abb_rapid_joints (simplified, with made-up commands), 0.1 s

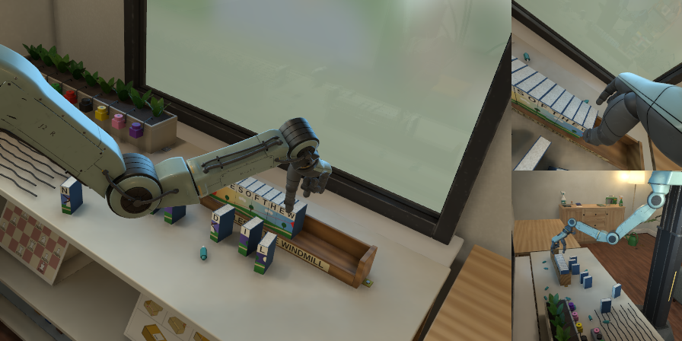R joints 34 36 74 23 -78 -32, 707 -308 901, 2 4 -100, 100 1 2, 43, tips 19 14 149, 19 98 150, 8 53 78, -14 51 69. Torso joints 642. Base. Camera -246 -746 1591, 73 44 -52, 57 -81 12
MoveAbsJ [34.0,35.8,73.7,22.5,-78.4,-32.0], v10, fine, tool0;
g_MoveTo 42.8;
Set_thumb [19.1,13.6,148.6];
Set_index [19.2,97.9,150.1];
Set_middle [8.3,53.1,77.6];
Set_ring [-13.5,50.7,69.0];
Set_torso [641.9];
Set_base [0.0,0.0,0.0];

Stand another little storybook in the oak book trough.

MoveAbsJ [32.1,33.0,82.3,21.3,-83.8,-29.1], v400, fine, tool0;
g_MoveTo 53.0;
Set_thumb [19.1,7.4,148.6];
Set_index [19.2,104.6,150.1];
Set_middle [8.3,53.2,84.7];
Set_ring [-13.5,48.1,77.2];
